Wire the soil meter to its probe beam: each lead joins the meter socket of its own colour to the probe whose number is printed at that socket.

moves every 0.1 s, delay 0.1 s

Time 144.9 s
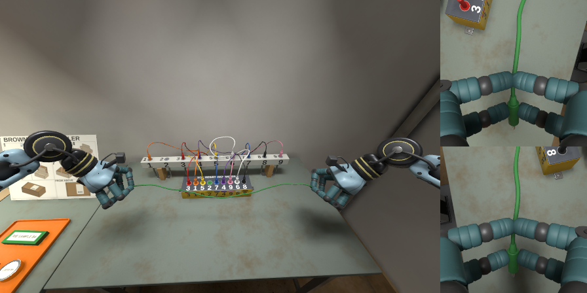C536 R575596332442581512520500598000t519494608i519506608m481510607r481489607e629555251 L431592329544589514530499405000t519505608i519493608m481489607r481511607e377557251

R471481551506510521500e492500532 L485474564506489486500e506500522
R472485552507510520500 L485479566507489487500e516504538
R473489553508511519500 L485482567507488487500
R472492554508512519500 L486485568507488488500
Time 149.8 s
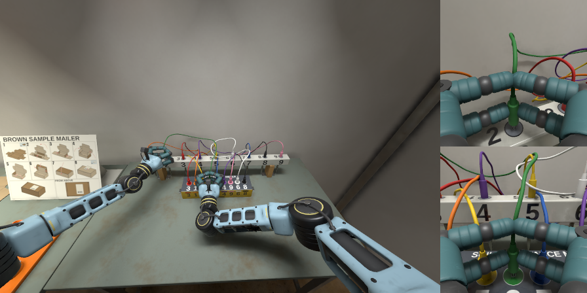C536 R490620372496497600600500504000t519495608i519506608m481510607r481489607e559588301 L438603394533500595595502467000t519505608i519493608m481489607r481511607e393580274

hold
hold
R501504500t500509493i500486488m500488491r500513491 L501503499t500491492i500514488m500513490r500487490
R501507500t500510491i500484485m500486488r500515488 L502506499t500490491i500516486m500515488r500485488
R501510500t500511491m500485488 L502509499t500489491
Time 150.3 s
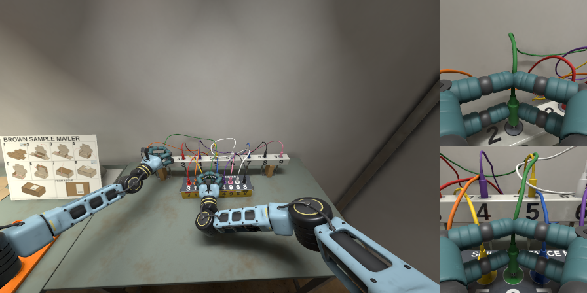C536 R490621373496497600600500504000t519495608i519506608m481510607r481489607e558588301 L438604394533500595595502467000t519505608i519494608m481489607r481511607e393580274

R501512501r500515488 L501511500m500515488
R502513502 L501512501r500485488
R502514502i500483485 L501514501
R501513502
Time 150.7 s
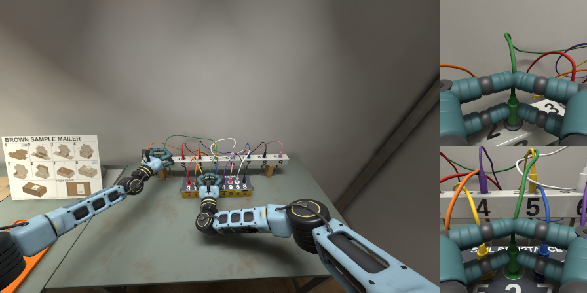C536 R489624374496496600600500504000t519495608i519506608m481510607r481489607e556589302 L438606395533500595595503467000t519505608i519494608m481489607r481510607e394581277

R501510502
hold
Li500516486
hold
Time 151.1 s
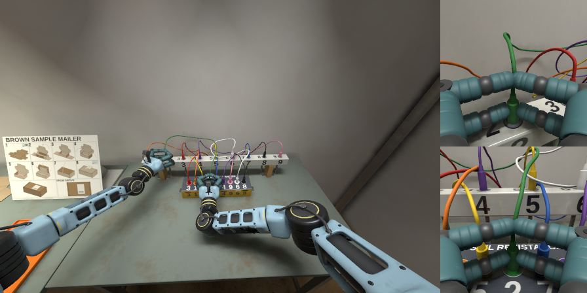C536 R489624374496497600600500504000t519495608i519506608m481509607r481489607e556590302 L438606396533499595595503468000t519505608i519494608m481489607r481510607e394582277

hold
hold
R501504500t500509492i500485487m500487490r500514489 L501503500500500500500t500491492i500514488m500514489r500487489
R501499499t500501497i500494494m500494496r500507495 L501499499t500499496i500505494m500507495r500494495
R501498498501500500500t500492501i500506500m500503501r500499501 L501498498t500508500i500494500m500498500r500502500
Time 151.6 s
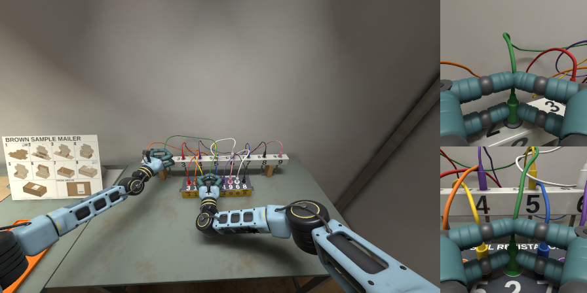C536 R489624374495497600600500505000t519495608i519506608m481509607r481489607e557589301 L438606395533500595595503467000t519505608i519494608m481489607r481510607e394582277

R502498497t500489501i500510501m500507502r500495502 L501498497t500511502i500490502m500495502r500506502
R502498495t500489502i500511501m500507502r500495502 L500497494t500511502i500489502m500494502r500506502
R502497491501499500500t500494501m500506502r500495502 L499496491t500506501i500492502r500505502
R502496481499496500500t500499501i500503501m500505502r500498501 L496494481499501501500t500502500i500497501m500498501r500502501
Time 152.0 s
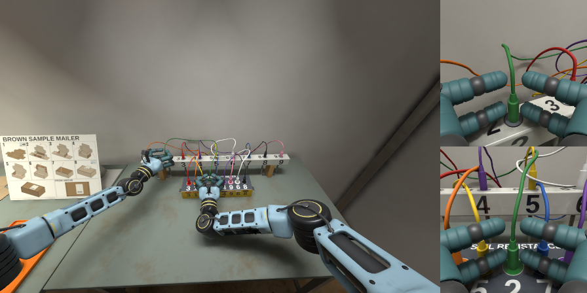C536 R490623371495497600600500505015t519484609i519515609m481515608r481485609e558589300 L438606393533500595595503467015t519516609i519485609m481484609r481516609e393581273

R502492471497492500500t500501500m500501500 L493491471496502501500t500499500
R501476467495489500500m500499500 L490481464495502502500r500499500
R501458469494487499500i500499500 L489470462494503502500m500501500
R503442477495486499500e538458513 L491461465496504501500
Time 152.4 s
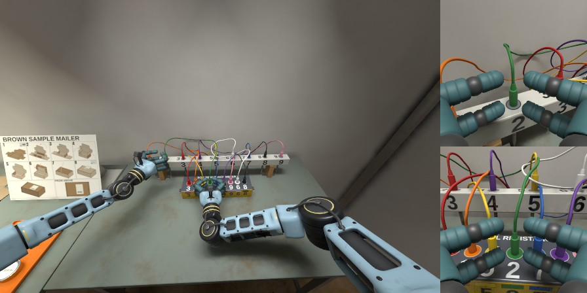C536 R490619362486501599599500514017t519484609i519517609m481517609r481483610e565587301 L435602384534504594594502466016t519516609i519483609m481483609r481516609e387577267

R507436483496486499500e536439515 L492458468497506500500
R520439486496486499500e543433508 L492461467498507500500
R534447485496486499500t500494500i500506500m500506500r500495500e557440494 L491467463498507501500t500506500i500495500m500494500r500506500
R549458483496486499500t500489503i500511503m500511503r500489503 L492476458498507501500t500512503i500489503m500488503r500512503
